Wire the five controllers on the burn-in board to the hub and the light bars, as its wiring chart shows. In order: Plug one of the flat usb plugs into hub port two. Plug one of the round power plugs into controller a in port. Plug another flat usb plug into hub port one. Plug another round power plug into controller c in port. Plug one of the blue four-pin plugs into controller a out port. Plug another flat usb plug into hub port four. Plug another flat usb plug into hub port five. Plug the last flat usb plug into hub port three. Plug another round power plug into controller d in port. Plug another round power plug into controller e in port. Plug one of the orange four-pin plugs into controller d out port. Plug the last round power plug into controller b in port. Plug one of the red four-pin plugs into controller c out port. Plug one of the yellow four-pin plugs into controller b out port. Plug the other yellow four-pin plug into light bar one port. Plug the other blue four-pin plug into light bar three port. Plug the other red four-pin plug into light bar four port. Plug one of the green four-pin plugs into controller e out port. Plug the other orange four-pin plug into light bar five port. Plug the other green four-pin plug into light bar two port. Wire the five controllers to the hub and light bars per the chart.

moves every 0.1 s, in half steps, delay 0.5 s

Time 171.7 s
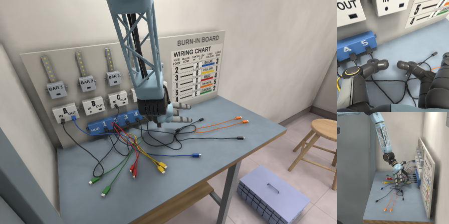C530 R491604420505566575600494499019t500478658i530625657m500520660r470625657e493453320

R582514532498558496500
R584514532498558494500
R580516530498556494500
R566512526498548496500
R552508520498536498500
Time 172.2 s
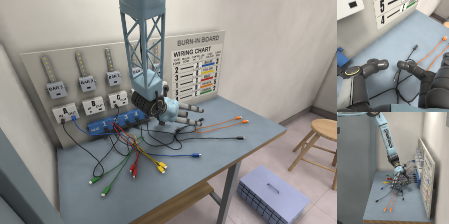C530 R508607425537565567591490459019t500478658i530625657m500520660r470625657e502457334

R534504512498522498500
R516504506500510498500
R504500504
hold
R502500500500500500500
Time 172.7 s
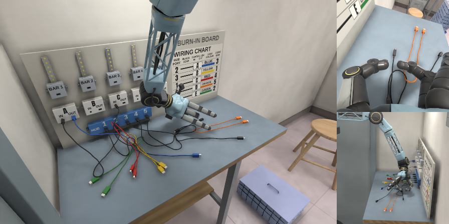C530 R529610432567563539559486421019t500478658i530625657m500520660r470625657e519470353

hold
hold
R504506502500498500500
R510516506500496500500
R518526508500494500500
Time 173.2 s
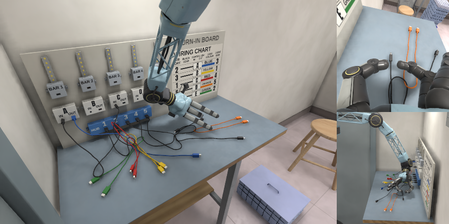C530 R533611434571563532551485415019t500478658i530625657m500520660r470625657e524474356

R520534510502494500500
R518532510502494500500
R512526506
R506520502500498502500
R502516502
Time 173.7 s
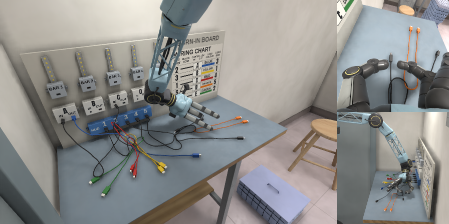C530 R534612434571563532551485415019t500478658i530625657m500520660r470625657e524475357

R502512502
hold
hold
R500504498
hold
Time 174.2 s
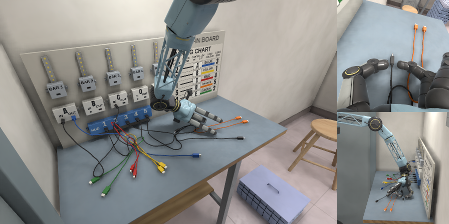C530 R538620437570563535555486418019t500478658i530625657m500520660r470625657e526481357

R500504498t500499501
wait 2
Rt500502500m500497500
Rt500504500m500495500
R502504500
Rt500504500m500495500
Rt500503500m500495500
R502504498t500503500m500495500
